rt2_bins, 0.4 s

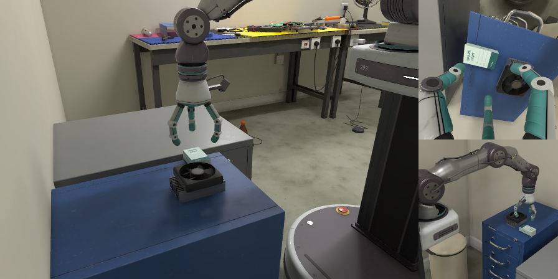R 541 -109 710, 1 0 -100, 27 96 0, 78, tips 0 -46 123, 40 23 123, -39 23 123. Camera 772 485 983, -37 -83 -41, -91 42 -2

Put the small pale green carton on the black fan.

0 120 105 116 128 129 173 86 128 128 128 128 128 128 128 128 128
